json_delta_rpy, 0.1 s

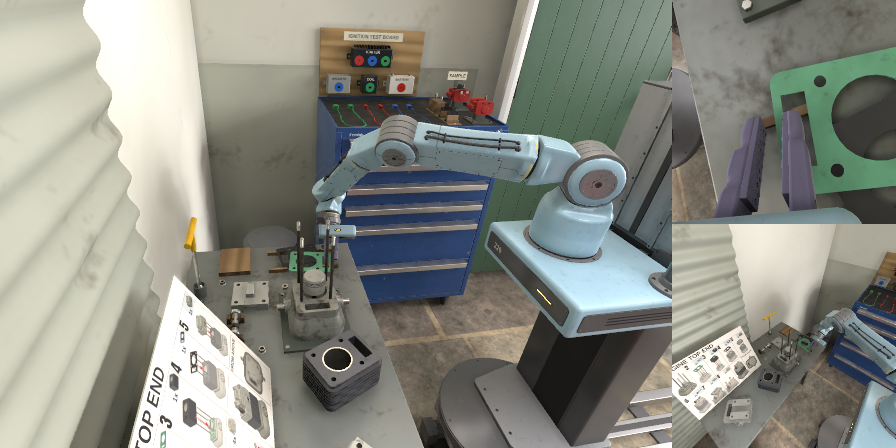R 565 -247 35, 11 72 -68, 99 -15 -1, 14. Camera 746 663 691, -18 -84 -51, -98 18 5

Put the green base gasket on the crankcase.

{"arm": {"position": {"x": -0.7, "y": 0.9, "z": -3.4}, "grip": 0.00}}
